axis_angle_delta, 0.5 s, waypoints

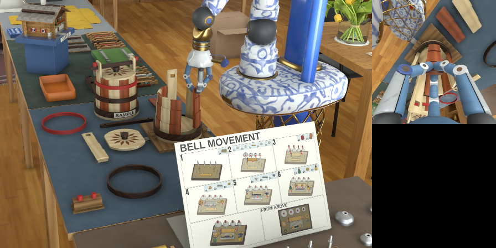R 377 63 199, 2 -1 -100, 100 5 2, 6, tips 0 -11 144, 7 3 144, -13 7 146. Base. Camera 1337 1449 899, -50 -75 -44, -84 53 4

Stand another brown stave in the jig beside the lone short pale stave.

position: -3.9 -3.1 0.5; rotation: -0.06 -0.07 1.00 43.6; gripper: 0.0; thumb: -0.1 0.5 -0.2; index: -0.8 0.4 -0.3; middle: 1.4 -1.2 -0.9
base: 0.1 0.0 0.0
